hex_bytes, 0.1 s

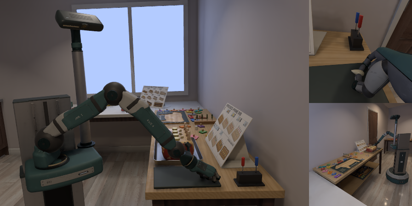R 240 551 937, 27 86 42, 84 0 -54, 3, tips 18 33 106, 19 58 107, 6 43 67. Base. Camera 559, -1 19 98, 100 3 0

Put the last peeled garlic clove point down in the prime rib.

8387F47BA8177E87E6FCE800800800800800800800800800800800800
